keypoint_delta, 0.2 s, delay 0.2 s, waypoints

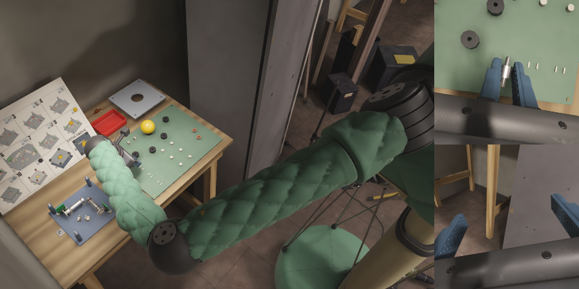R 548 1290 892, -98 14 17, 11 -34 93, 110. L -268 1057 763, 36 85 39, 72 1 -69, 15. Base. Camera 1983, 2 78 63, 100 -3 0

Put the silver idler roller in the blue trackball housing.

R501501501500499499498497498 L445462441490513467509511470 B500500499
